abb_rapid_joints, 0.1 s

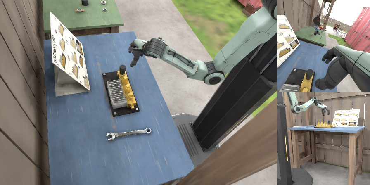R joints 15 8 112 -43 -99 79, 518 -269 1049, 25 -17 -95, -27 -96 10, 75, tips 19 9 149, 31 103 150, 8 103 150, -13 49 79. Torso joints 793. Base. Camera 806 488 1817, -26 -54 -80, -95 30 11
MoveAbsJ [15.2,8.4,112.0,-43.5,-99.3,79.5], vmax, fine, tool0;
g_MoveTo 74.8;
Set_thumb [19.2,9.2,148.5];
Set_index [30.9,103.1,150.3];
Set_middle [8.5,103.0,149.7];
Set_ring [-13.4,48.7,79.2];
Set_torso [792.5];
Set_base [0.0,0.0,0.0];

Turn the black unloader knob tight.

MoveAbsJ [14.7,3.5,117.9,-43.1,-94.5,78.4], vmax, fine, tool0;
g_MoveTo 74.9;
Set_thumb [19.2,9.5,148.9];
Set_index [30.8,102.5,150.2];
Set_middle [8.4,102.9,149.7];
Set_ring [-13.7,48.8,78.8];
Set_base [-0.1,0.0,0.0];
